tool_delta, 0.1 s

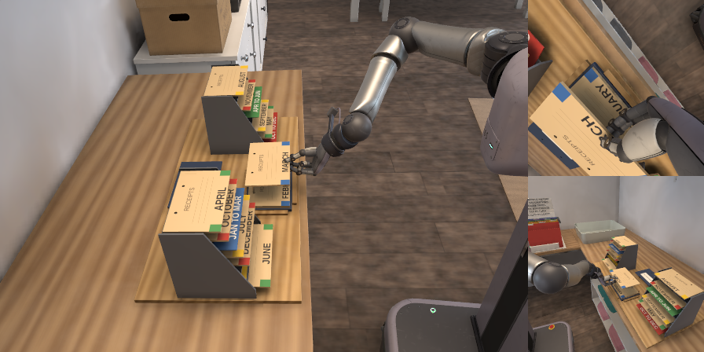R 22 704 902, -99 10 7, 10 99 -1, 0, tips 13 33 104, 18 44 105, 6 44 104, -8 32 49. Base. Camera 1561, -4 64 77, 100 6 0

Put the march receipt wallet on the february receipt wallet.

R500505502500500500500t503520491i499491496m498492496r500500500 B500500500
